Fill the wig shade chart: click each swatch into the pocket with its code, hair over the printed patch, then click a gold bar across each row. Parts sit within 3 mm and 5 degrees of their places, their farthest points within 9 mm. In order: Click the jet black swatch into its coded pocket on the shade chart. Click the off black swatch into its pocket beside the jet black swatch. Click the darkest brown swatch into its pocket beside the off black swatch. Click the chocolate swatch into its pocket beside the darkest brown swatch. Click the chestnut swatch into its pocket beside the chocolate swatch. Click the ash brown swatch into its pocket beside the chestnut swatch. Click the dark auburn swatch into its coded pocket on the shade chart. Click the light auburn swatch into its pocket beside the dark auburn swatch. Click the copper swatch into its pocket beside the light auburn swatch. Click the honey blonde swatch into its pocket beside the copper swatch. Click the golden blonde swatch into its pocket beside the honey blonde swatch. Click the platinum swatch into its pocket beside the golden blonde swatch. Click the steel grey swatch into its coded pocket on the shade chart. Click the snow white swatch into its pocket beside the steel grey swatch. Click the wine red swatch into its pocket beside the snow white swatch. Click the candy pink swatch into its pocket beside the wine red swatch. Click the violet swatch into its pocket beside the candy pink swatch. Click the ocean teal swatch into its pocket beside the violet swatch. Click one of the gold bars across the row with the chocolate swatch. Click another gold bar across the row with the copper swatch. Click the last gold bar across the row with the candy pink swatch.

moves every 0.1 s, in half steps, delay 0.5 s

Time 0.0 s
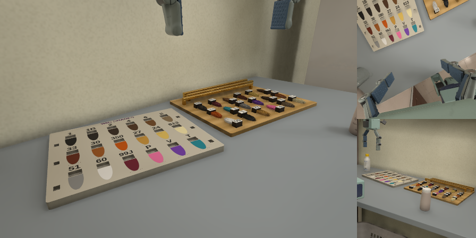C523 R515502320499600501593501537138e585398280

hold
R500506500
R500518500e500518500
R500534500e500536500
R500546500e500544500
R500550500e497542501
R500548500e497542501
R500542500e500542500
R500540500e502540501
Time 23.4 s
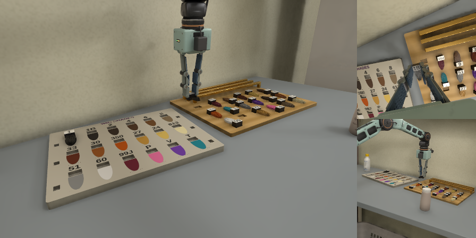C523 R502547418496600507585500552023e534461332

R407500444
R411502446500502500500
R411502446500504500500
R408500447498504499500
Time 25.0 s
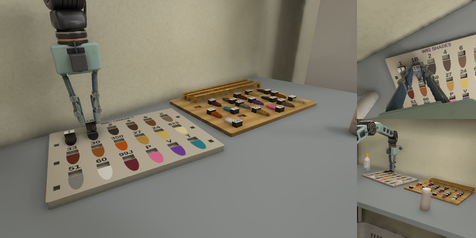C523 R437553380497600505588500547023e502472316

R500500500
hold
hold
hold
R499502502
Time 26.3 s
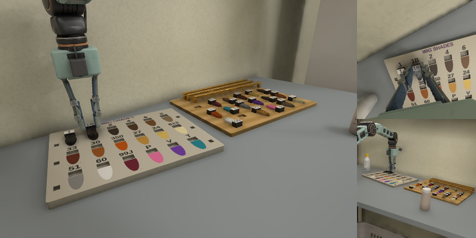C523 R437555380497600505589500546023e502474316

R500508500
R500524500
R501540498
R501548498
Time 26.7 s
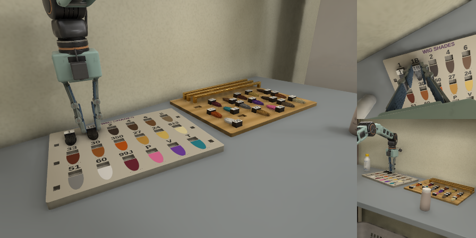C523 R437556380497600505589500546023e502474316

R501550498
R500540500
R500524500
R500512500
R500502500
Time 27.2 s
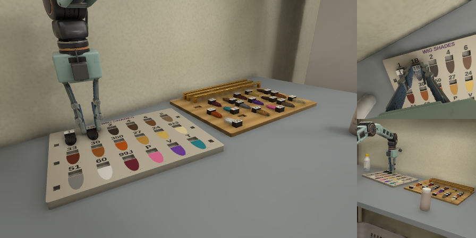C523 R437556380496600506589501546023e502474316

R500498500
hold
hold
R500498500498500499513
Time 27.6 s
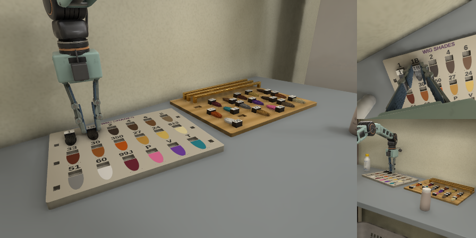C523 R437556380496600506589500546023e502473316

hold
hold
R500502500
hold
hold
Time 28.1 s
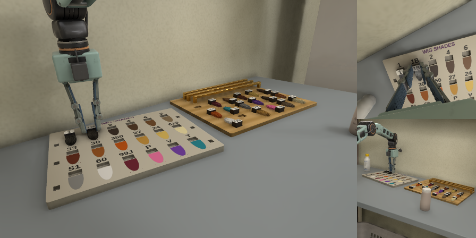C523 R437556380497600506589500546023e502473316

R500494500
R500484500
R504474500500502500500
R510466503500506500500
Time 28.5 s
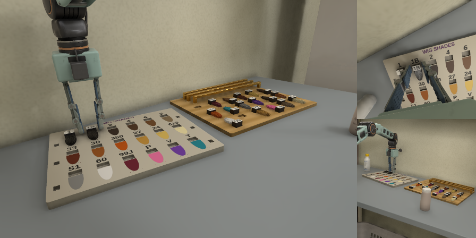C523 R437556380497600505589500546036e502474316

R523466508500514500500
R539472516498524499500
R560480523498538499500
R582490531498550499500
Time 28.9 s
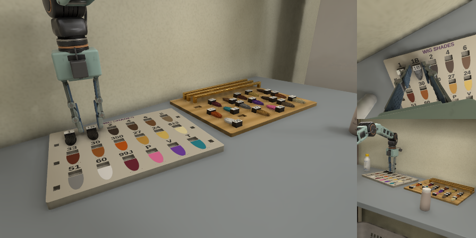C523 R437554380497600505589500546036e502473316

R595494536500558500500
R596498537498560499500e528466500
R596500537498560499500
R593500535498558499500
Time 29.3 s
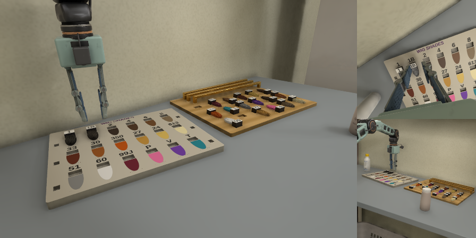C523 R444547382498600505594500533036e506466316

R595500536499560497500
R596500537499560497500
R595500536500560500500
R595500536500558500500
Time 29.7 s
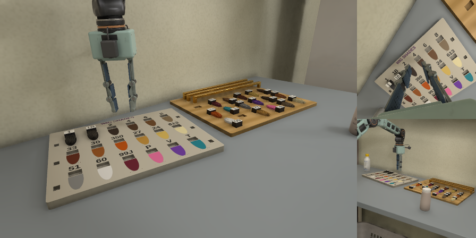C523 R464546390500600504600501490036e513458316

R596500537500560500500
R596502537498560499500
R594500538500558500500
R596500537500560500500
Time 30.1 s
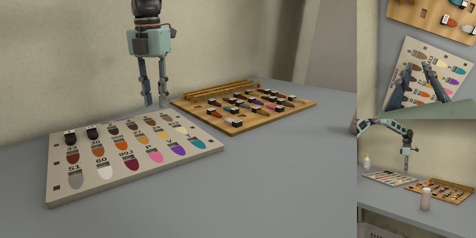C523 R485546398502600503585500447036e519455319

R596500537500560500500
R593500535500558500500
R595500536500558500500
R595500536500560500500
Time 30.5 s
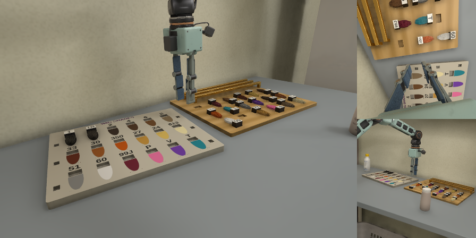C523 R506546406502600501553500415036e526455323

R594500538500560500500
R595502536500558500500
R595502536503558499500
R595500536503560499500
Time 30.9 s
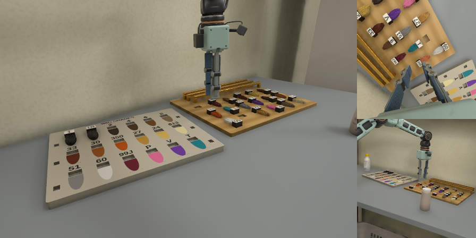C523 R527546413502600500511500401036e533458329

R595502536502560501500
R595504539502560501500
R587510534500554500500
R568518525501542498500
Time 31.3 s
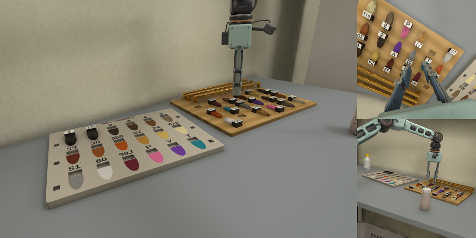C523 R548546422501600499466500406036e542464336

R547522518503530499500
R528522511502518501500
R514520508500508500500
R504518505
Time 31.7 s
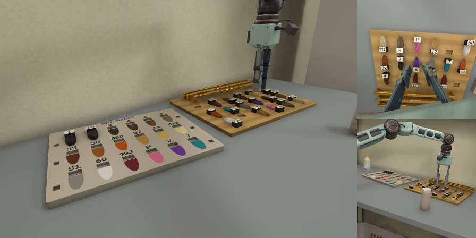C523 R569547429500600500428500431036e556475344

R499512502
hold
R500502500
hold
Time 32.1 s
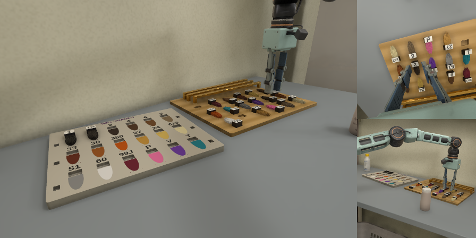C523 R578552433500600500415500447036e562481347

hold
hold
hold
hold
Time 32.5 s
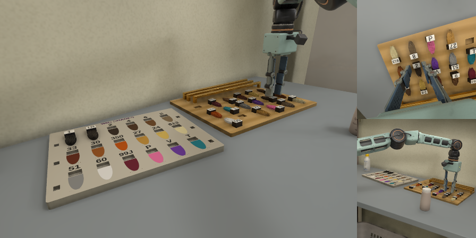C523 R578554433500600500415500447036e562482347

R499504497
R499510497
R500514500
R500516500
R500512500
R500506500500500500464
R500504500
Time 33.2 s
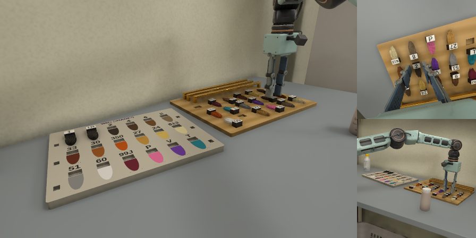C523 R578554433500600500415500447036e561481347

hold
hold
hold
hold
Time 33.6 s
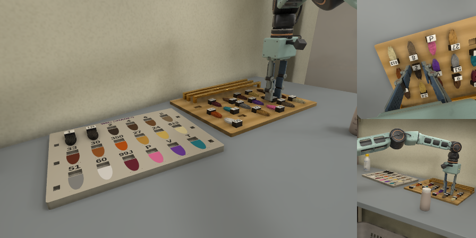C523 R578557433500600500416500446036e561482347

R500498500
R500488500
R500474500
R495464497500496500500
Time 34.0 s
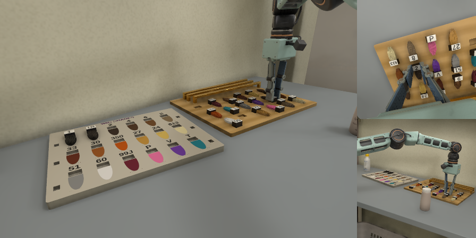C523 R578557433500600500415500447023e561482347

R487462495500490500500
R468466488500480500500
R450472483500468500500
R427482474500452500500
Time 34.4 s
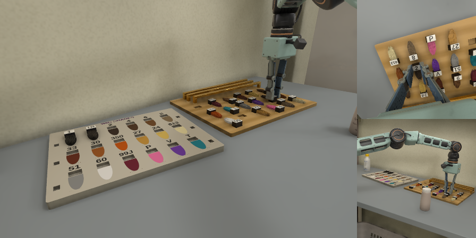C523 R578555433500600500415500447023e561481347

R412490468500440500500
R405496464500436500500
R404498463499434502500
R405500464499434502500e449470468
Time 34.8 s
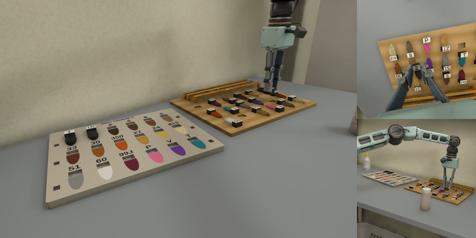C523 R572547431500600501424500435023e556474344

R404500466499434502500
R406500467500436500500
R407500465500436500500
R405500464499436502500
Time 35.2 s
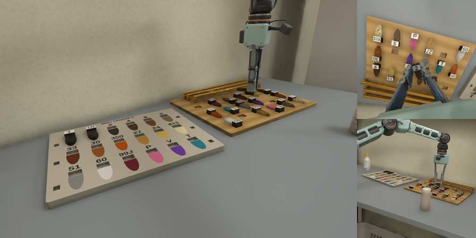C523 R552546423500600501462501407023e544463337

R406500467499436502500
R406498467499436502500
R404498466499436502500
R405500464499436502500
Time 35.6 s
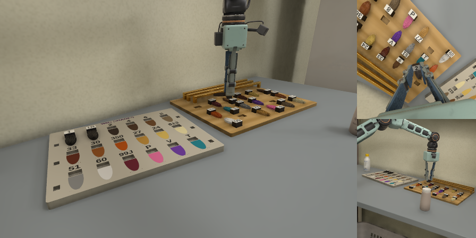C523 R528546415500600501517501401023e534458330

R407500465499436502500
R406500467499436502500
R404500466497436501500
R405500464497436501500
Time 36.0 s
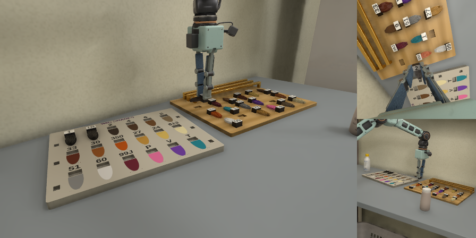C523 R510546408499600500557500418023e528455325

R407502465499436502500
R406500467501436503500
R404502466499436502500
R407504465500436500500
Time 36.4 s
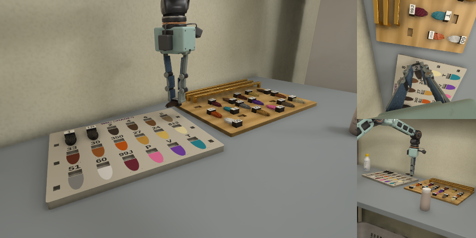C523 R489546401499600498589500454023e522457323

R409508466500438500500
R422512471499448502500
R440520480499460502500
R463524488499474502500
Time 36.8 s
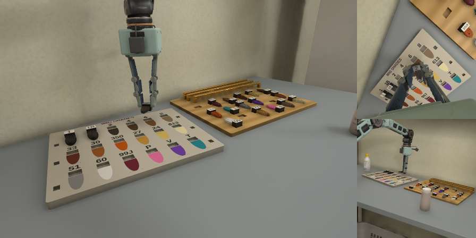C523 R466546392500600498600500507023e515463321

R479524493500486500500
R492520498
R498514499
R502510501
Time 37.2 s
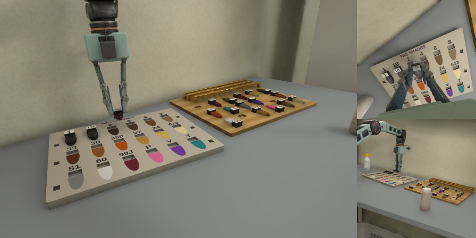C523 R452549387501600498592500540023e508473321

hold
R500502500
hold
R500500500500498500500
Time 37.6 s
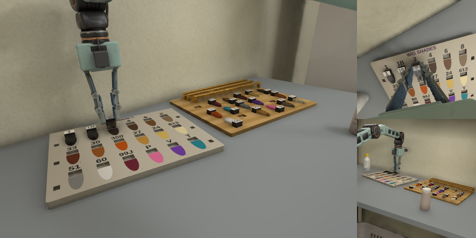C523 R449553386501600498589500546023e506476322

hold
R500500500500500500500
hold
hold
R500502500
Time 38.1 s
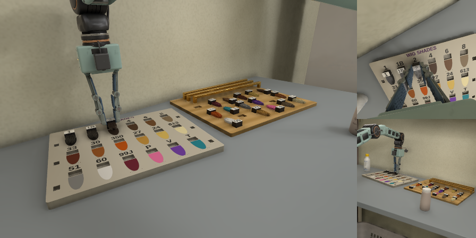C523 R449554386501600498589500546023e506477322

R502504501
R502512501
R502518501
hold
R500504500
hold
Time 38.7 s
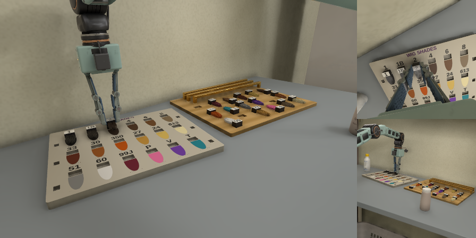C523 R449554386501600498589500546023e506477322

hold
R500498500
R500496500
hold
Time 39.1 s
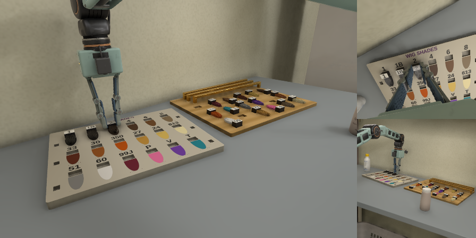C523 R449556386501600498589500546023e506477322

hold
R500496500500500500513
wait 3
R500496500
R500482500
R500470500
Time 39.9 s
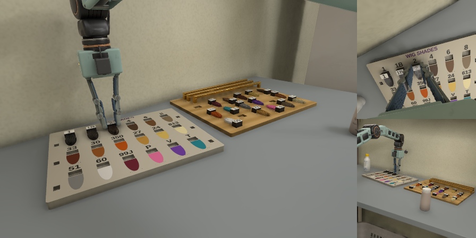C523 R449556386501600498589500546026e506477322

R501462498
R500464500
R500470500
R500484500
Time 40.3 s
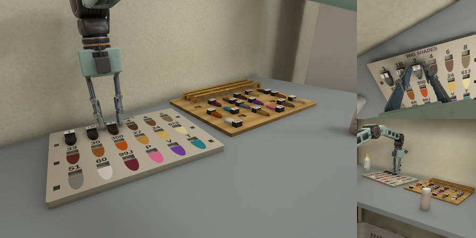C523 R449554386501600498589500546036e506476322

hold
hold
hold
hold
